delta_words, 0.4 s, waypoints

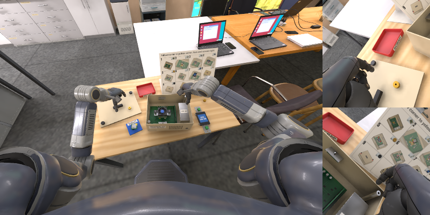R 147 528 412, 0 100 0, -23 0 97, 46, tips 15 5 124, 15 88 125, 6 44 74, -10 40 66, -21 39 59. L -247 537 381, 0 100 0, -24 0 -97, 69, tips 15 11 124, 15 -103 124, 6 -44 74, -10 -40 66, -21 -39 59. Base. Head -2 57. Camera 673, 0 84 54, 100 0 0

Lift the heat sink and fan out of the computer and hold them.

R left 125 down 12 near 49 cw 11 close 1t500501500m500500500r500500500l501500499 L down 1 close 1t500501500i500500500m500500500r500500500l500500499 B500500500 E500500
